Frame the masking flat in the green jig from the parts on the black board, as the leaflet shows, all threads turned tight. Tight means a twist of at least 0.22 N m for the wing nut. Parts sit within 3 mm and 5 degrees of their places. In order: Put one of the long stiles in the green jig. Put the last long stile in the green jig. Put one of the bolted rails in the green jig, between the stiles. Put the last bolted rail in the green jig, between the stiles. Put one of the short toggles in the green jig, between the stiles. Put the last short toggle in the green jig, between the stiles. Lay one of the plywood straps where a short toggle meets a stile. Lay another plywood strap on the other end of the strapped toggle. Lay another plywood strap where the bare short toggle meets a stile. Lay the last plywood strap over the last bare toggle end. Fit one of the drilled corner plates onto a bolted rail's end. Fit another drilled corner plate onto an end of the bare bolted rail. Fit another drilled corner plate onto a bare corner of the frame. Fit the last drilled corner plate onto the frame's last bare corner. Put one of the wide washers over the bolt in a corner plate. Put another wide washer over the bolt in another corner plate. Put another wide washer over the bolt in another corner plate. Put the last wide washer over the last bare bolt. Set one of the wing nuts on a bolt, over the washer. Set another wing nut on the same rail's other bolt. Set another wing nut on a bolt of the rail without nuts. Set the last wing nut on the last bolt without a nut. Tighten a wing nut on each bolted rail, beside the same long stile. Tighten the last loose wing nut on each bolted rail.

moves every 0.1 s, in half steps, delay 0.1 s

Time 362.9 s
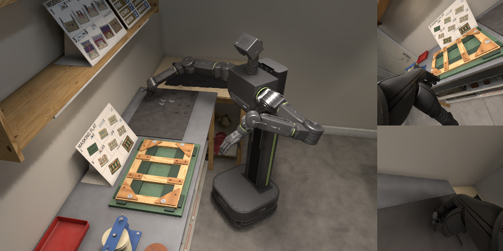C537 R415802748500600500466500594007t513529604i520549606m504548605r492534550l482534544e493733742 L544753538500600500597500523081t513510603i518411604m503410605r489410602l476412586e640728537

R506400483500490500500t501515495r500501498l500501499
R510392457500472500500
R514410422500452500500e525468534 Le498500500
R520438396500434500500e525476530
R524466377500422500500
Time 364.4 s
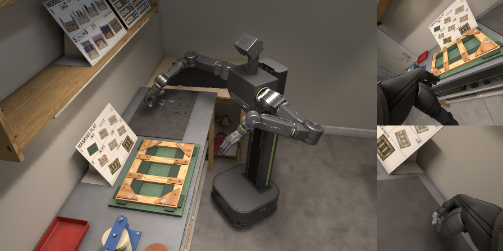C537 R425781686500600501401500486007t512529604i519549606m504548605r492536547l482535543e497724747 L544753538500600500597500523081t513510603i518411604m503410605r489410602l476412586e640728537

R524496363498414500500
R524496363498414500500
R524496363498414500500
R526498363498412500500
R526496363496412500500
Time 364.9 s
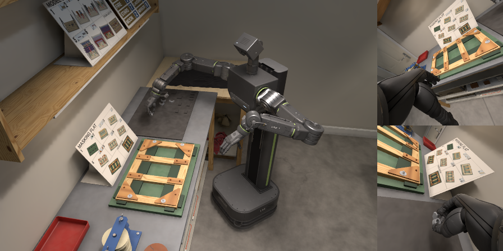C537 R429780659501600501426501432007t512529604i519549606m504548605r492536547l482535543e490724736 L544753538500600500597500523081t513510603i518411604m503410605r489410602l476412586e640728537

R526496363496412500500
R524496363496414500500e462520383
R525498365498414500500
R525498365498414500500
R523504371498418500500
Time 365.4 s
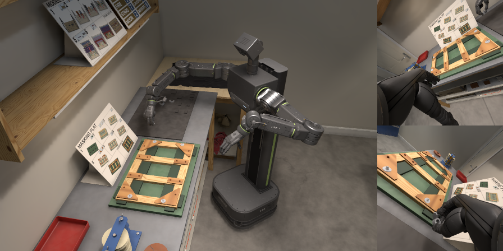C537 R433780631501600501479501402007t512529604i519549606m504548605r492536547l482535543e481727715 L544753538500600500597500523081t513510603i518411604m503410605r489410602l476412586e640728537

R522514379498424500500
R521528407498440500500
R516538444
R510534477498484502500
R504522496
